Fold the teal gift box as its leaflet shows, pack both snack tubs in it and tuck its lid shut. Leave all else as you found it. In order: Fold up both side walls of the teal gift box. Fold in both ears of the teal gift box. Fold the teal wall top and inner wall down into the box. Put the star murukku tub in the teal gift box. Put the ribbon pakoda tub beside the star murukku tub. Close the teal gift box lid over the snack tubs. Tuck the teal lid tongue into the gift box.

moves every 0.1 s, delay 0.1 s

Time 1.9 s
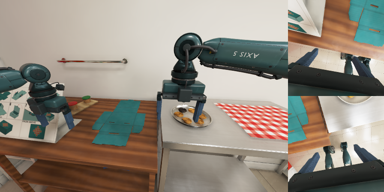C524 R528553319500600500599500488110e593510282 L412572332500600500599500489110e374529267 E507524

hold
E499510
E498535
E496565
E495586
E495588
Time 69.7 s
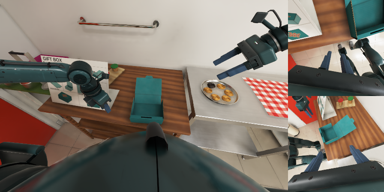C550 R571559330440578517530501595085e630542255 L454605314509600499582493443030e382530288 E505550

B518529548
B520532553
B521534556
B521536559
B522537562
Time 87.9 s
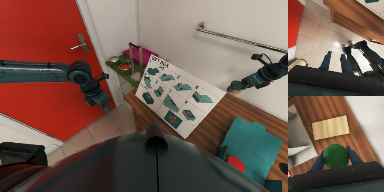C550 R621597343482593533588500547064e631559246 L454605314509600499581492443030e385530288 E505550

B478467449
B477466446
B476465444
B476464444
B476463443
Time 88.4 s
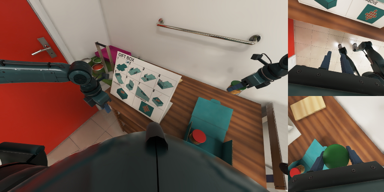C550 R621597343482593533588500547064e631559246 L454605314509600499581492443030e386530289 E505550

B476465444
B476465445
B477466447
B478468449
B480470453
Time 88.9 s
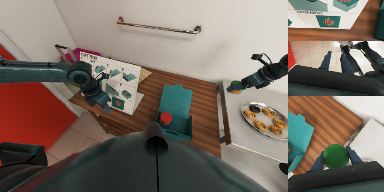C550 R621597343482593533588500547064e631559247 L454605314509600499582493443030e385530289 E505550

B482472456
B483474460
B485477464
B487480469
B490484475
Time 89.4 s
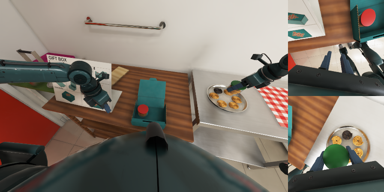C550 R621597343482593533588500547064e630559248 L454605314508600499582493443030e383530288 E505550

B492487481
B495491486
B497495492
hold
hold
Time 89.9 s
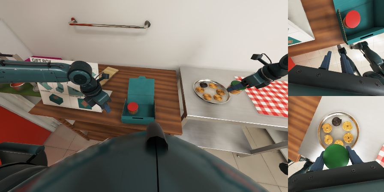C550 R621597343482593533588500547064e628559250 L454605314509600499582493443030e382530288 E505550

hold
hold
hold
R476500495500497500500
R452500491500493500500
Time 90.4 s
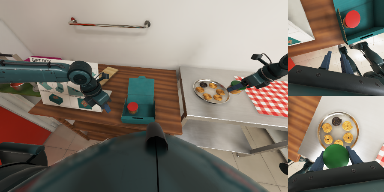C550 R617597342481593533587500548064e629559250 L454605314509600499582492443030e382530287 E505550

R444499490500489500500
R444499491500485500500
R444500493500484500500
R443500494500484500500
R444500494499484501500
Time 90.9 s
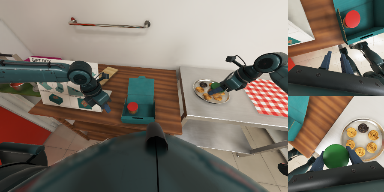C550 R586597338474593527572499569064e626564254 L454605314509600499582492443030e382530287 E505550

R444500493499484501500
R444501494500485500500
R444503495501485500500
R444504495500484500500
R445504495500484500500
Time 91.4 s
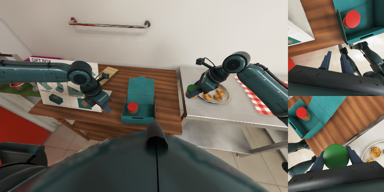C550 R555598335467593518548500588064e616571268 L454605314509600499582493443030e382530288 E505550

R445505495500485501500
R446507495500485501500
R446509495500484500500
R446511496500484500500
R447515497500485500500
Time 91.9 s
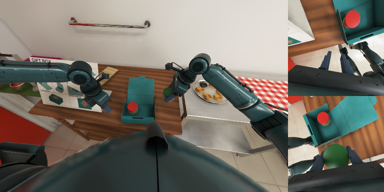C550 R524603332463593507519501598064e598576282 L454605314509600499582493443030e382530288 E505550

R449519498501486500500
R452525499501491501500
R459528500
R476519500
R493506500500501500500
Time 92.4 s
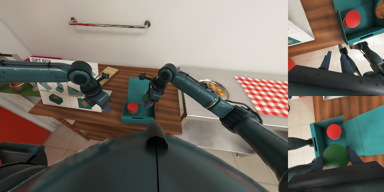C550 R501615332463593502505500600064e582581288 L454605314509600499581492443030e382530287 E505550

hold
hold
R500517501
R500533501
R500536501
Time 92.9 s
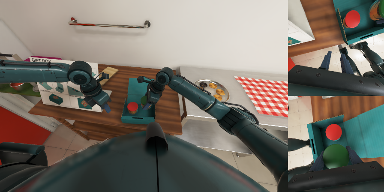C550 R501622332463593502506500600064e581584287 L454605314509600499581492443030e382530287 E505550

R500532501
R500526500
R500519500
R500511500
R500506500500500500510
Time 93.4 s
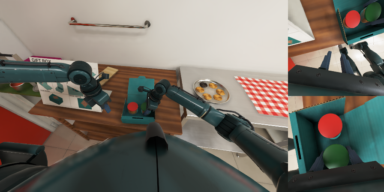C550 R501635332462593502506500600064e580588283 L454605314509600499582492443030e382530287 E505550

hold
hold
R500500500
R500500500500500500508
hold
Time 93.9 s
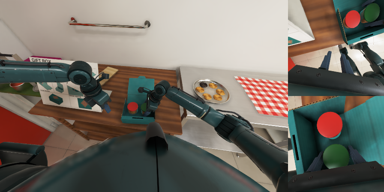C550 R501635332462593502506500600082e580588283 L454605314509600499582492443030e382530287 E505550

R500499500
hold
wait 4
R499500500
hold
hold
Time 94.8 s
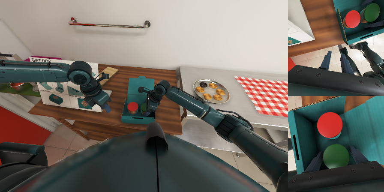C550 R501635332462593502506500600082e580588283 L454605314509600499582492443030e382530287 E505550

hold
R500488500 L509494506501508500497
R500475500500500500503 L519489512503516501500
R501465500 L525495515504521501500
R502460502500501501496e505484511 L526504516505524501496
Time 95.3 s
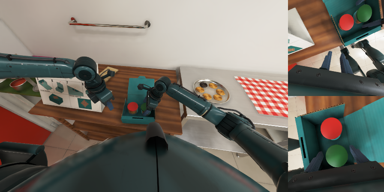C550 R501625332462593502506500600085e581585286 L461603319508600501568495427027e388528294 E505550

R509465517497508505500 L524510516505525500500
R517474533494514510494 L524513516505526500500
R521488542493518513500 L523516515505526501500
R523498545493521514500 L523518514505526501497e523504517
R523507545493522515500 L521519514505525500500
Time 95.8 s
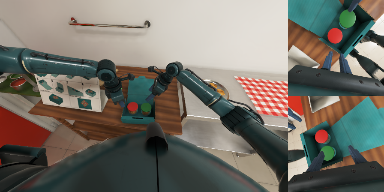C550 R510614349447585506531513594077e584581287 L475611327509599506524504403020e401530305 E505550

R523513544493521515500 L520520513505524500500
R521521541494517512500 L518523511504519500500
R519526536495514509497 L515524510503513500500
R511517520498508505500 L508521506
R503506506 L503518502
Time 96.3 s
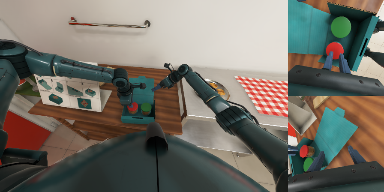C550 R520623369434573515552531579074e579582288 L483623332511599509494510401020e410537310 E505550

R499501500 L500514500500500500500
L500512500
L500507500
hold
hold
hold
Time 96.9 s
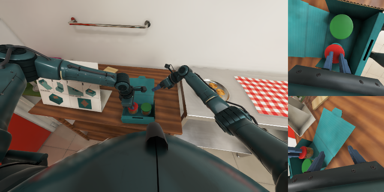C550 R520624369434573516552530579074e579582289 L484626333511599509494510401020e411539311 E505550

hold
hold
R500500501
R500500502
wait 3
R493508504
R486515506
